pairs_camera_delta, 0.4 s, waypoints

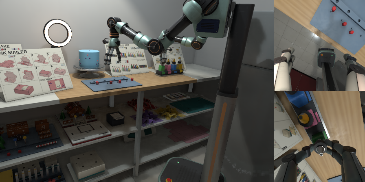R 235 -268 1879, -6 96 29, 21 29 -93, 23, tips 0 -19 144, 12 20 146, -12 20 145. L -150 -196 1317, -6 95 32, 44 -26 86, 126, tips 0 75 145, 12 -74 147, -12 -74 147. Base. Camera 466, 6 -95 -32

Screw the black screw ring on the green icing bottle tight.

R: position x=+1 y=+1 z=-1 rotation rx=-2.9 ry=+48.8 rz=+16.8 grip=-15 thumb thumb_x=+0 thumb_y=+24 thumb_z=-11 index index_x=+0 index_y=-19 index_z=-7 middle middle_x=+0 middle_y=-19 middle_z=-7 | L: position x=+0 y=+0 z=+0 | base forward=+0 left=+0 turn_left=+0.0
